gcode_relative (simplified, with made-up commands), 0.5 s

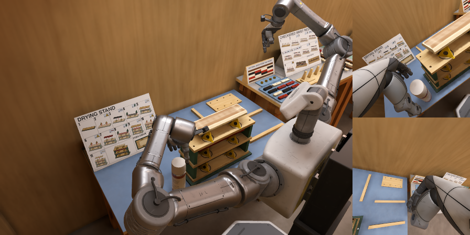R 470 -446 502, -20 18 -96, 72 -64 -26, 0, tips 22 47 87, 19 52 134, 7 47 81, -11 44 71. L 400 234 285, -14 -10 -99, -95 30 10, 84, tips 10 0 134, 25 -101 136, 7 -101 136, -12 -102 132. Base. Camera -141 785 1085, 57 -54 -62, -70 -72 -1

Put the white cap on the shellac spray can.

T1 G91 G1 X0.2 Y-0.1 Z-0.1
T2 G91 G1 X-13.1 Y2.7 Z13.2 A0.0 B0.0 C0.0 S84.6
